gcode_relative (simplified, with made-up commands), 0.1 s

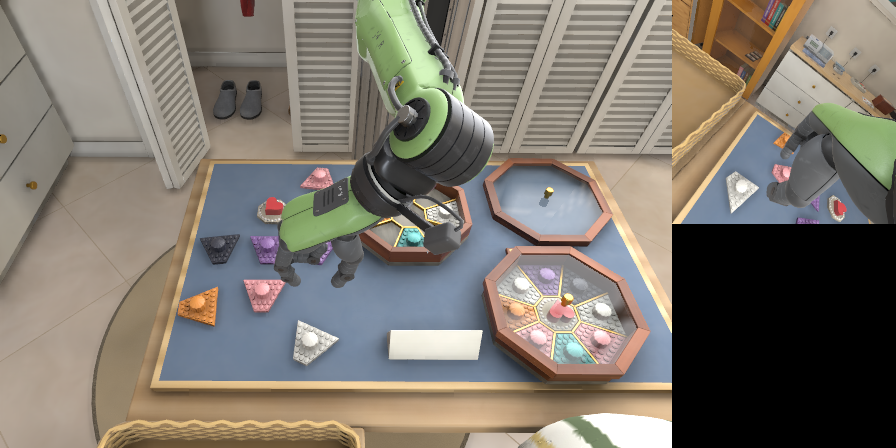R 408 -618 160, -3 -2 -100, -58 -81 3, 20, tips 15 22 124, 16 72 126, 6 44 74, -10 40 66. Base. Camera 668 -780 604, -53 39 -75, 58 81 1

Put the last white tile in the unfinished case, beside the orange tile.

G91 G1 X0.2 Y-1.4 Z0.4 A0.0 B0.0 C0.0 S20.4
